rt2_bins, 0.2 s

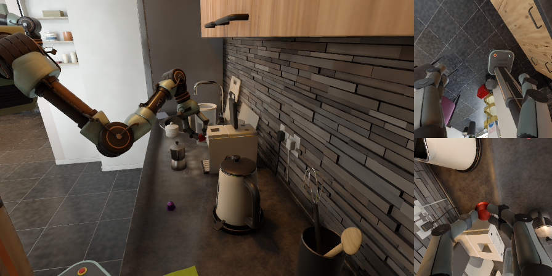R 529 -470 245, 19 -33 -92, -33 86 -38, 15, tips 0 -17 145, 12 15 146, -12 16 146. L 314 326 438, 0 0 -100, 0 -100 0, 126, tips 0 75 145, 12 -74 147, -12 -74 147. Camera -149 -1027 605, 73 56 -40, 60 -80 -2

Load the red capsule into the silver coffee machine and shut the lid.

0 162 141 135 131 136 153 254 128 128 128 128 128 128 128 128 128 128 128 128 128 128 128 0 128 128 128 128 128 128 128 128 128
